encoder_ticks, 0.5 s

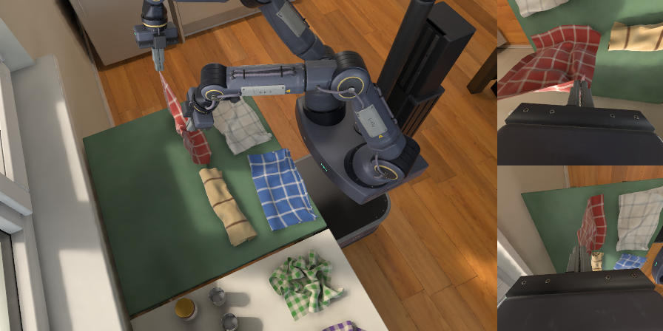R joints 22 32 39 44 -31 96 -87, 577 -322 1089, 23 20 -95, -97 4 -22, 1. L joints -58 52 -42 57 19 64 13, 566 -128 1021, 35 -25 -90, 21 96 -19, 3. Torso joints 404. Base. Camera 651 490 1867, -19 -44 -88, -90 44 -3
2293,2418,2497,2552,1700,3138,1055,1,1392,2640,1572,2695,2267,2778,2198,3,404,0,0,2048

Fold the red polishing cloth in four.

2302,2462,2488,2569,1685,3025,1040,0,1450,2696,1595,2660,2281,2723,2172,0,404,0,0,2048
